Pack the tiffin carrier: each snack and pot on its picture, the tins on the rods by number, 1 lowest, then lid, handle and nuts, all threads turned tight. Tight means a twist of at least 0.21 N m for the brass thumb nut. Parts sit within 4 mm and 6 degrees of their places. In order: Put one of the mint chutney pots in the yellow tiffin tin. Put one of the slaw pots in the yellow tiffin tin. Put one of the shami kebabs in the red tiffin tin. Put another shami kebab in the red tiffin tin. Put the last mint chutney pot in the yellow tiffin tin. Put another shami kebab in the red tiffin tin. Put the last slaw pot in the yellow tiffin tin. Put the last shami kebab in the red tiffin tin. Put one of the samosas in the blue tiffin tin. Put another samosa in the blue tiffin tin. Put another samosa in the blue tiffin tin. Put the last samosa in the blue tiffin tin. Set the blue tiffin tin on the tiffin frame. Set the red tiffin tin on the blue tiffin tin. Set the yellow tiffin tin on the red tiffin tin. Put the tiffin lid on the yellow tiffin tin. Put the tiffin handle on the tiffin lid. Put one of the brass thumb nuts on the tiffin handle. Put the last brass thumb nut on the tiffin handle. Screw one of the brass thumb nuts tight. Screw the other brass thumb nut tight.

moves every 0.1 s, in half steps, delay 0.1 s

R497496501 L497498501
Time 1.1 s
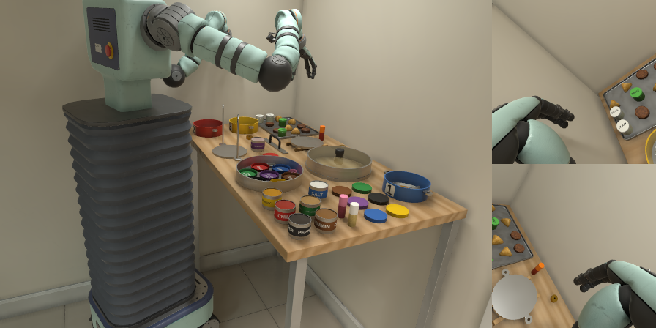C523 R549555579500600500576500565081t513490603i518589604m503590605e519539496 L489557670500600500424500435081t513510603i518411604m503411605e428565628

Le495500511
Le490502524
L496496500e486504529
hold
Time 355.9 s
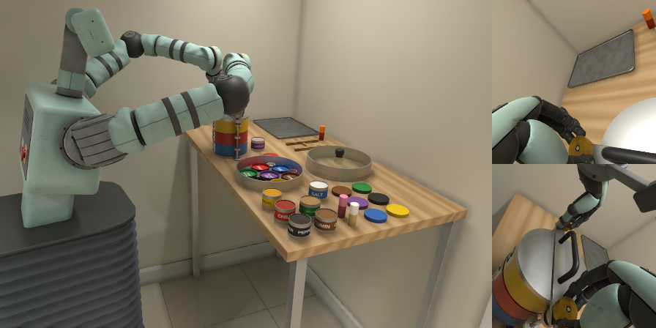C523 R495586562501600500519500598019t513524604i520557605m505554604e491548466 L481585599500600499464499407020t513476604i520445605m505443605e398533594

R496496500501526498500t501511497i499495499m500497499 L497496501500528500500t499495499i499503499m500504499
R496496500501546498500t501508498i499496499m500497499e485468509 L497498501498546499500t499495499
R496496500500570500500t501508498i499497499m500497499 L496498500499568497500t499495499m500503499
R497498501500584500500t501506499i499498500m500498500 L496496500501584498500t499493498
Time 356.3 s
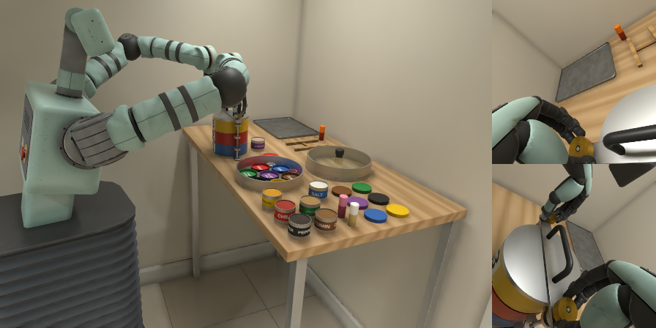C523 R495586562501600500546500589021t512523604i520557605m505556605e489543466 L481585599500600498439499420022t513478604i520444605m505443605e394535598

R497498501501588498500t502509498i499496499m500497499 L497496501501588498500t499490497i500504499m500505498
R498496499501588498500t503513497i499494499m500495498e443456561 L497496501499588497500t499488497i499506499m500506498
R498496499500590500500t504516495i499493498m500493497 L497496501499590497500t500486496i499507498m500507497
R498496499500590500500m500494498 L500496500501590498500t500485495i499508498m500508497
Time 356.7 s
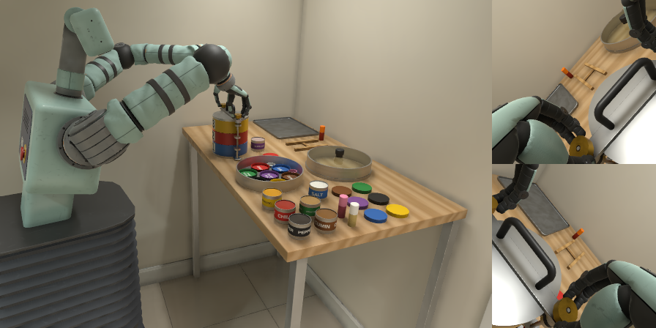C523 R495586562501600500591499541021t511522604i520556605m505556605e479532476 L480585599500600499403500475021t513477604i520444605m505443605e385544607

R498496499501588498500t504517495i499493498m500494498 L500496500501588498500t499486496i499507498
R498498499501590498500 L500496500500590500500m500507498
R501498498500590500500i499492498 L501496498498590499500e552534485
R499498497500568500500 L501496498499568497500t498488497
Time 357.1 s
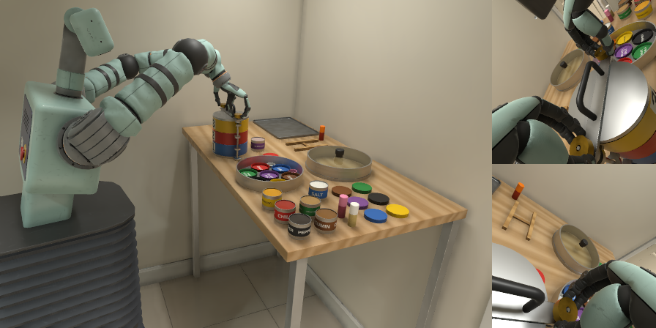C523 R495586563501600500596499474021t512522604i520556605m505555605e464530492 L480585600500600500409500542020t514477604i520444605m506443605e387554609

R497498498500530500500 L500498496499532497500t498489497i499506499m500506498
R498498496498508499500 Lt498490497i499505499
Rt504515496i499493498 L500496496m500505498
Lt498491498i499504499
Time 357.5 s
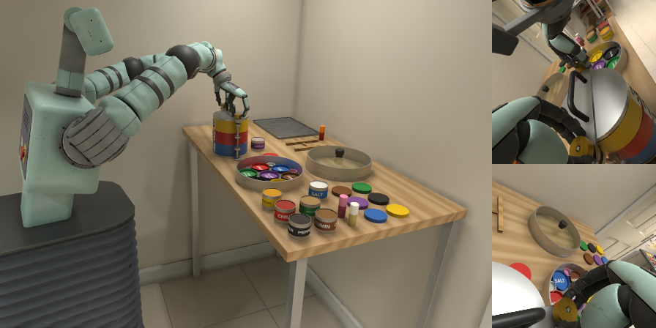C523 R495586563502600500588498453021t511523604i520556605m505555605e458535500 L480585600501600499421502561021t513477604i520445605m506443605e392557607

Lt498491498i499503499m500504498
Lt498492498
R499498497502498501500t502507498i499497499m500497499 Lt499496499i500502499m500502499
R499498497502496501500t499500500i500500501m500499500 L499496497502498501500t500499500i500501500m500500501
R499498497499490502500t500499500i500501500m500501500 L499496497502490501500t500501500i500499500m500499500
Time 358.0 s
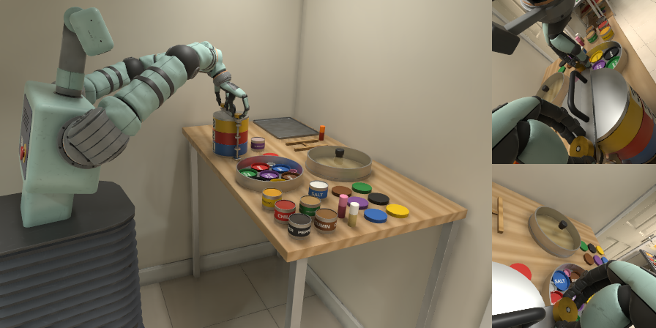C523 R495586563502600500588498453022t511522604i520557605m505556605e458535500 L480585600501600499421501561022t513478604i520445605m506443605e392557607

R499498497499480502500t500499500i500502500m500502500 L499496497499480502500t500501500i500498500m500498500
R499498497499458502500t501499500i500503500m500502500 L499498497499460502500t499502500i500498500m500497500
R500498496497432501500t501498500i500503500m500503500e554484444 L499498497500434500500t500502500i500497500m500497500
R499496494497414501500t501496500i500503500m500504500 L499496494500416500500t499504500i500495500m500496500
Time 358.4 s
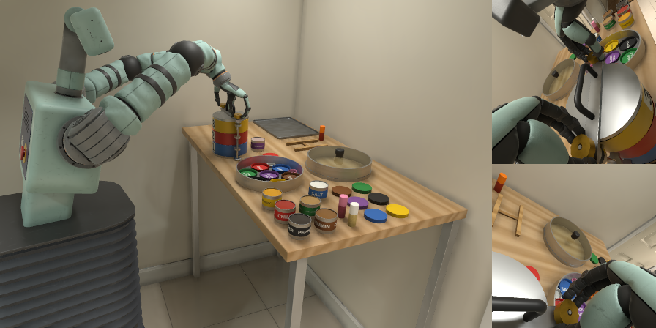C523 R495586563502600500595498469026t511520604i520559605m505558605e461532496 L480586600500600499411500546026t514480605i520443605m506441605e389555608

R497496493499408502500 L499494494499410502500
R499496494499408502500 L499494494499410502500
R499498497499408502500i500501500m500501500 L500498496500408500500e517454477
R498498499499408502500t501500500m500501500 L499498497500408500500
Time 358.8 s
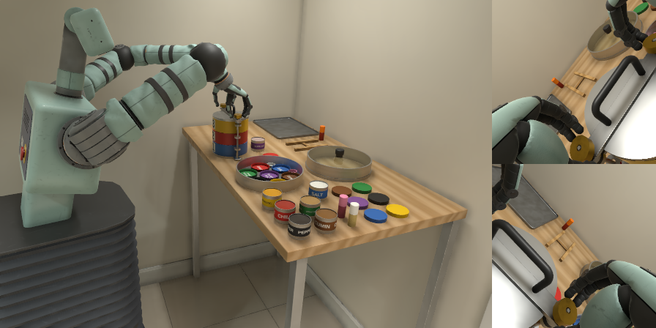C523 R495586563502600499590499544033t512516604i520561605m505561605e476531480 L480586600500600499404499473034t513484605i520438605m506437605e384546608

R499498497499408502500i500501500 L498496499499408502500
R500498496499408502500 L499496497499408502500e554458451
R502498497499408502500 L499496497500408500500
R502498497499430502500 L499494497500428500500
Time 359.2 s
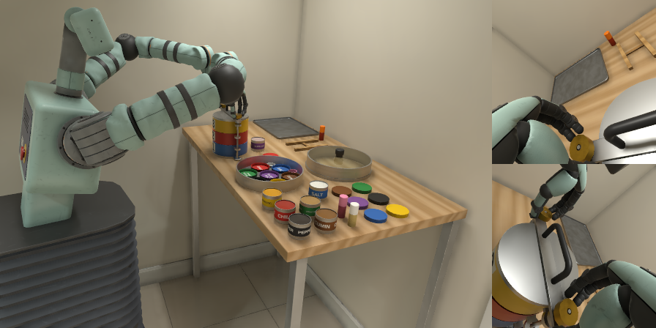C523 R495586563503600498540500592034t512516604i520562605m505562605e488542468 L480586600501600498444499417034t513484605i520438605m506437605e392536600

R499498497501466503500 L499496497500466500500
R496498500
hold
hold
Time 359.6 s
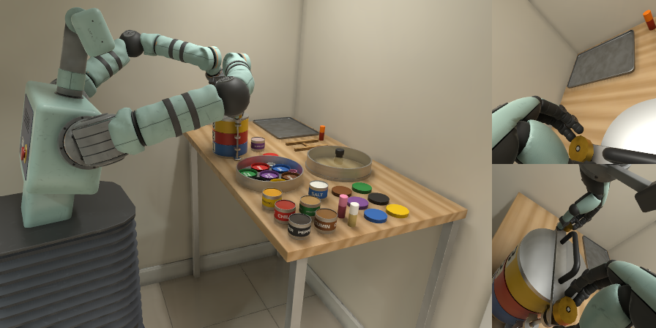C523 R495586563502600499517501599034t512516604i520562605m505562605e491549466 L480585600502600498465499406034t513484605i520438605m506437605e397532594

hold
Rt500502500i500497500m500497500 L499496497502500504500t500496500i500503500m500503500
R498498499t500505500i500495500m500495500 L499496497504500505500t500494500i500505500m500505500
Ri500495500 Lm500505500
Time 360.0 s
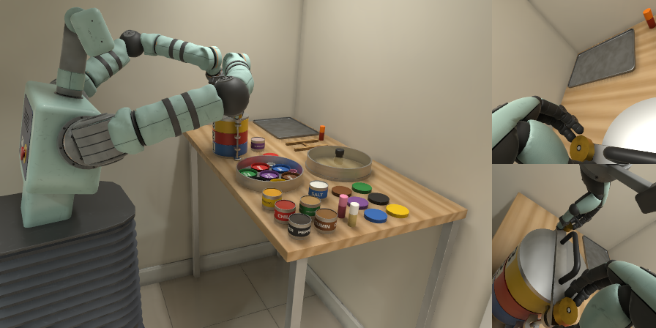C523 R495586563502600499517501599031t513517604i520561605m505561605e491549466 L480585600500600499465499406031t513482605i520439605m506438605e398532593

R498496499501502498500t500504500i500495500m500496500 L497496498502502501500t500499500i499500500m500501500
R498496499501506498500t500499500i500499500m501500500 L497496498500506500500t501489497i499505499m499506498
R498496499500510500500t501512497i499494498m500494498 L497496498500510500500t502477493i498511497m499511496
R498496499500520500500t502521493i499490497m500491496 L498498499500520500500t501483495i499509498m499509497
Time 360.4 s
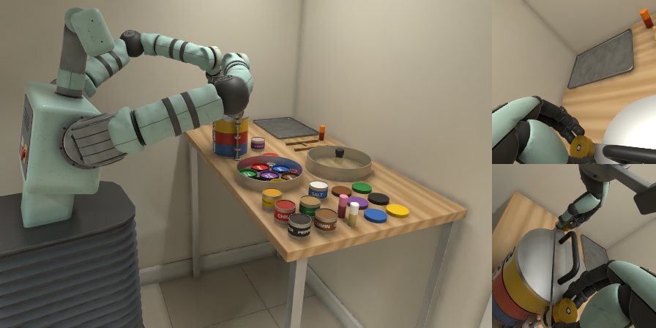C523 R495586563502600499520500598025t513520604i520557605m506557605e491548466 L480585600499600500462500407022t513477604i520443605m505442605e398532593

R497496498500534500500t502515496i499493498m499494498 L498496499500534500500t501483495i499508498m500509497
R497496498501558498500t502517495i499492498m499494498e479456515 L498496499500558500500t501481494i499509498
R498496499501578498500t503518494i498491497m499492497 L498498499500578500500t501482494i499508498
R497496501501588498500t503519494 L498496499498586499500t501483494m500508497
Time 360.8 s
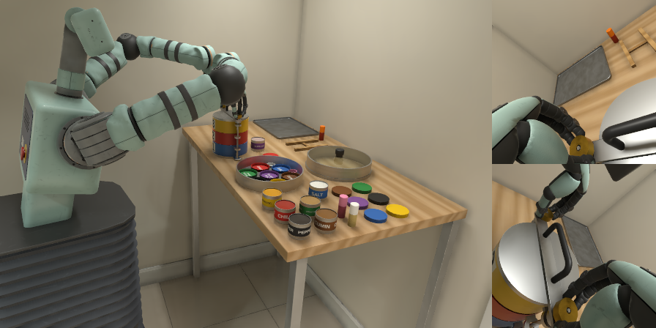C523 R495586563502600499552500585021t512523604i520556605m505555604e488542468 L480585600499600501433499426020t513476604i520444605m505443605e393535599

R498496499503590499500t503521494i498489497m500491497 L498496499498588499500i499507498
R499496497503588499500t503522493i499488497m500490497 L498496499499588497500t500485495m500507497
R498496499501588498500t504523492 L499496497501588498500
R498496499501590498500t503519494i499490498m500492497 L501496498500588500500i499506499
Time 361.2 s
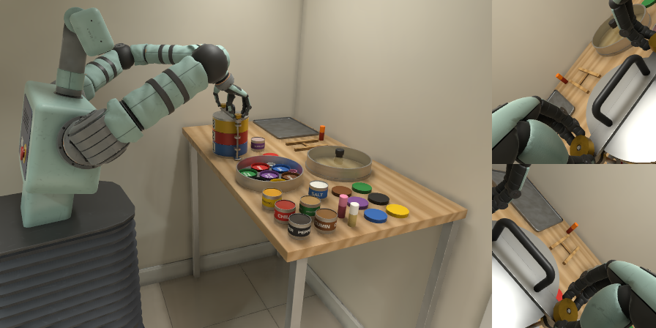C523 R495586563502600499594499533020t512523604i520555605m505555605e478532478 L480585600500600501401500484020t514477604i520444605m505443605e385545607

R499496497501590498500t503515496i498493498m500494498 L501496498500588500500t500486496m500506498
R501498498501588498500t503510498i498495499m501496499 L499496497498590499500
R501498498501582498500t503508499i499497499m501498499 L500496496497584501500t499487496e551528483
R499498497501550498500t503506499i499498499m500499499 L500498496500552500500t499489497i500506498m500505498
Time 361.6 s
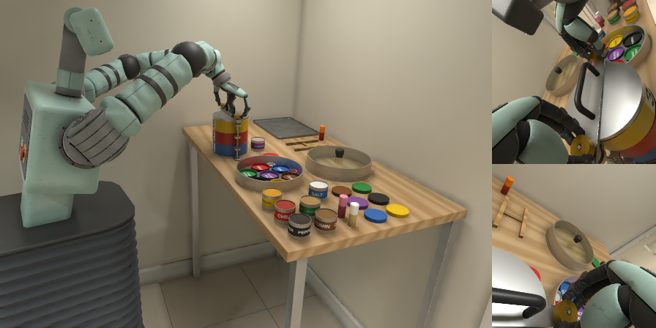C523 R495586563502600499594498467021t511521604i520555605m505555605e463532494 L480585600500600501413500549021t514476604i519443606m505443605e388554609

R497498498500518500500t504505499i500499499 L501496494500518500500t498490497i500505498
Rt504504500m500499500
R498498496t504505499m500498499 Lt498489497
Rt502505499i499497500 Lt499490498i499504499m500504499
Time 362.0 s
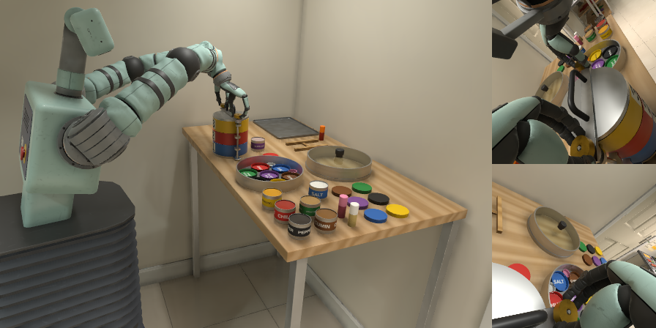C523 R495586563503600499588497453023t512521605i520556605m505556605e458536501 L480585600501600501421500562021t513477604i520444605m505443605e392556607

R499498497502496501500t500502499i500499500m500499499 L500496496500498500500t500497500i500501500m500501500
R499498497502494501500t499500500i500501500m500501500 L500496496500494500500t500501500i500499500m500499500
R498498496499486502500t500499500i500502500 L500496496499486502500t500501500i500499500
R498498496499472502500t500498500i500503500m500502500 L500498496499474502500t500501500i500498500m500498500
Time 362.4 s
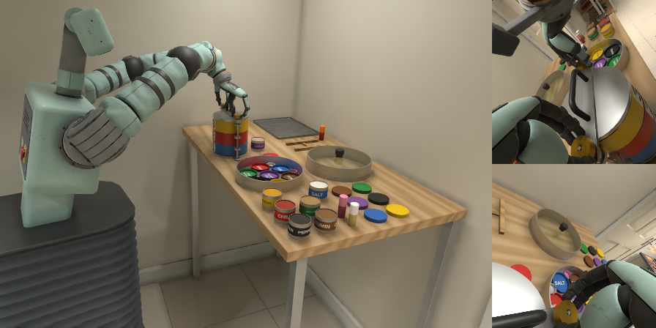C523 R495586563503600499590497456024t511520604i520557605m505557605e459536500 L480585600501600500419500559024t513479605i520443605m505443605e392556607

R500498496499446502500t500497500i500503500m500503500 L498498496502446501500t500502500i500497500m500497500
R499498494498420503500t500496500i500504500m500505500 L498496496502420501500t500503499i500496500m500496500
R497496493498410503500m500504500 L499494494500410500500
R499496494499408502500t501498500 L499496494498408499500t500503500i500498500
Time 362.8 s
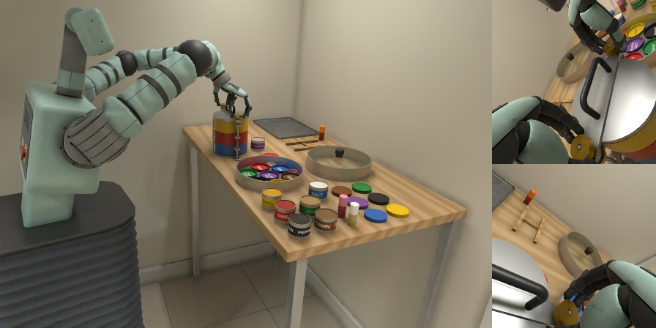C523 R495586563502600498600498502031t511517605i520561605m505561605e467531490 L480586600499600501401499516030t513482604i520440605m505439605e386551609

R499498497499408502500 L499496497499408497500i500498500
R501500498498408503500t501500500i500501500 L499496497499410497500
R501498498498408503500t501500500 L499498497500408500500m501499500
R500498496499410502500 L499496497499406502500e553456453
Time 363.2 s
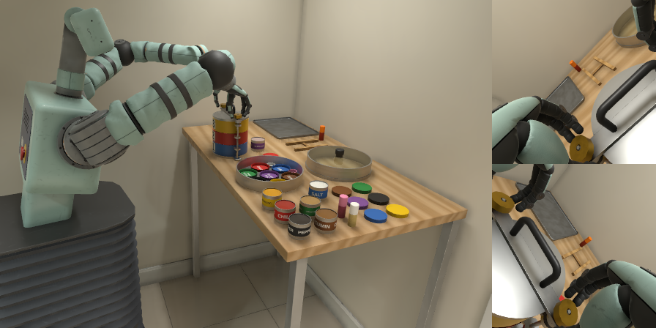C523 R495586563502600498575500566034t512516604i520562605m505562605e481535475 L480586600501600500414500449034t513484604i520438605m505438605e385541605

R500498496499408502500 L499494497500408500500
R499498497498414503500 L499496497500414500500
R499500497501448503500 L498496499500446500500
R498500499501482503500
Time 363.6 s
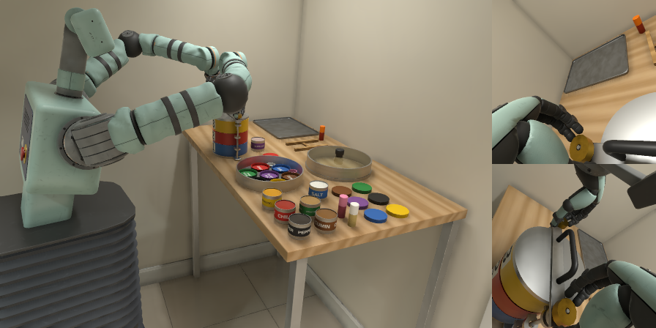C523 R495586563503600498521501598034t512516604i520563605m505562605e490547467 L481585600501600500462500407034t513484604i520438605m506437605e396532595

hold
hold
hold
hold
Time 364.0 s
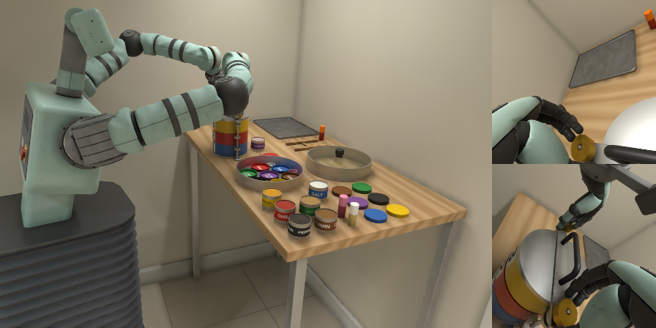C523 R495586563502600498517501599034t512516604i520563605m505562605e491549467 L480585600501600500465500406034t513484604i520438605m506437605e398532593

R499498497502500501500t500505500i500495500m500496500 Lt500495500i500504500m500505500
R499496497504500505500 L499498497
R499496497502502504500t500505500i500495500m500496500 Lt500495500i500504500
Rt500501500i500499500m501500500 L499496497t500496500i500504500m500504500
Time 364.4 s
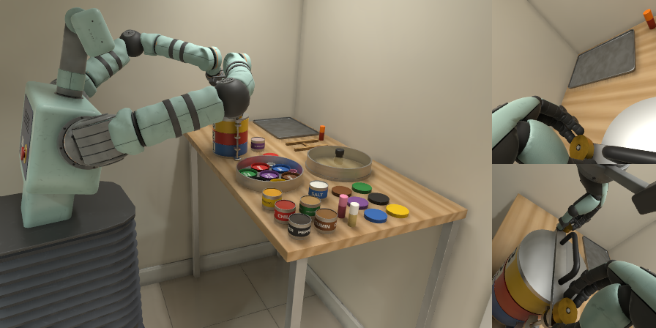C523 R495586563500600500517500598027t513520604i520558605m505559605e491550467 L481586600501600500465500406027t513481604i520441605m506441605e398532593

R497496498500506500500t501511498i499495499m500495499 L499496497500504500500t500496499i500501500m500502499
R497496498500510500500t503525491i498488496m500489496 L497496498500510500500t501485496i499506499m499507498
R498496499500520500500t504531487i498484495m499485494 L497496498501522498500t502474490i498511497m499512495
R498496499500534500500t503527489i498486496m499488495 L498496499503536499500t502473489i498513496m499515494
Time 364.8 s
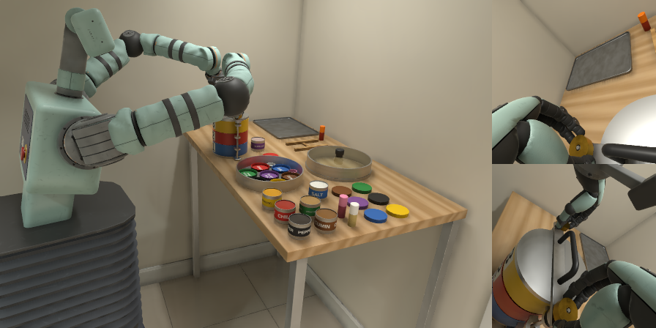C523 R495586563500600499524501597020t513523604i520556605m505556604e491549466 L481586600501600500459500409021t514476604i520443605m505442605e397532594

R498496499500558500500t503527489i498485495 L497496501500558500500t501479492i499511496m500513495
R498496499500580500500t502524491i498486496m500489496 L497496501500576500500t500481493i499510497
R497498501501588498500t502520493i498489497m500492497 L497496501501586498500e457540542
R500496500501588498500t502516495i498491498m501494498 L497496501501588498500i499508498m500511496
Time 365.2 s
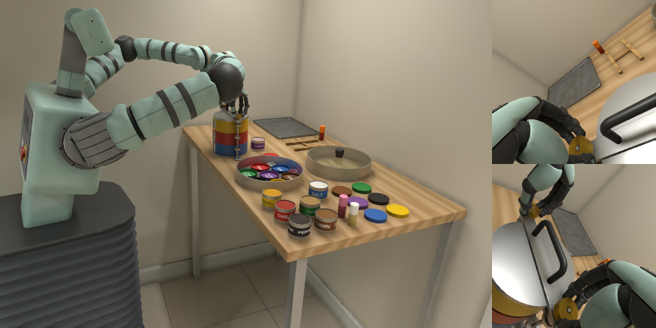C523 R495586563499600500567501575019t512524604i520556605m505556604e487541469 L480586599501600500422501438019t514476604i520445604m505443605e390537602

R500496500500588500500t503512497i499494499m500496499 L498496499501588498500t499482494i499507498
R501498498500590500500t503509498i499496499m500497499 L500496500500590500500t499485495i499506498m500509497
R499498497498590499500t503507498i499497499m500499499 L500496500500588500500t498487496i499505499m500508498
R499498497498590499500t502505499i499498499m501500500 L501496498501588498500t498488497i499504499m500507498
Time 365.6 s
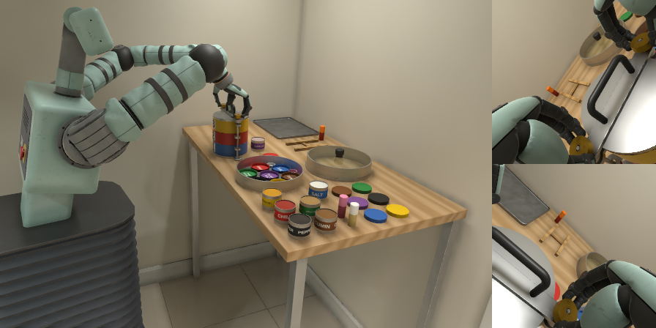C523 R495586563500600500599500516021t512522604i520556605m505556605e476532482 L480586600500600500400500501020t514476604i520445605m505443605e384546608

R501498498500590500500 L501496498501590498500t498489497
R499498497500582500500t502510498i499496499m500498500 L501496498498584499500t497490497i499503499m500506498
R498498496500550500500t503516496i499494499m499495499 L502496497498552499500t497492498i499502499m500505498
Rt504518495i499493498m499494498
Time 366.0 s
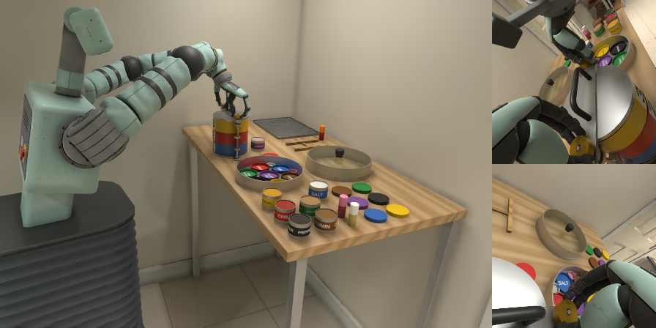C523 R495586563500600500590500456022t511521604i520556605m506556605e461535498 L480586600502600500419502559021t514477604i520445605m505443605e390556608

Rm500493498 Lt498490498i499503500m500506498
Rt504515496m500494498 Lt498487496i499505499m500507497
R500498496t503511498i500496499m500496499 Lt499489497i500504499m500506498
R500498496500498500500t501504500i500499500m500499500 L500496496500498500500t500496499i500501499m500502499
